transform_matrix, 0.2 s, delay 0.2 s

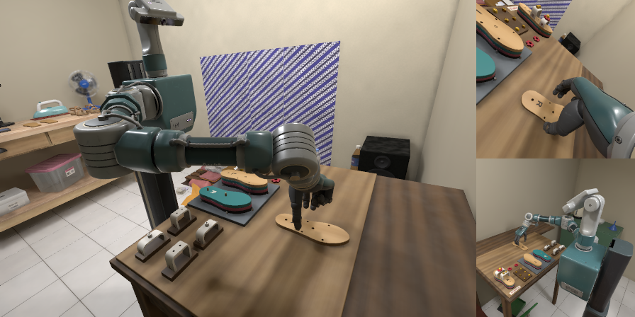R 615 -203 56, 1 1 -100, 13 99 1, 64, tips 15 7 124, 24 86 125, 6 86 126, -10 41 66, -22 40 59. Base. Camera 698 -644 390, -44 81 -39, 89 45 -9
matrix: -0.992 0.127 0.006 0.615 0.127 0.992 0.011 -0.203 -0.004 0.011 -1.000 0.056; gripper: 0.064; thumb: 0.015 0.007 0.124; index: 0.024 0.086 0.125; middle: 0.006 0.086 0.126; ring: -0.010 0.041 0.066; little: -0.022 0.040 0.059
base: 0.000 0.000 0.000

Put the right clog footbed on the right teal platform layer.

matrix: -0.992 0.129 0.011 0.618 0.129 0.992 0.009 -0.204 -0.010 0.010 -1.000 0.053; gripper: 0.065; middle: 0.006 0.087 0.126; ring: -0.010 0.040 0.065; little: -0.021 0.039 0.060
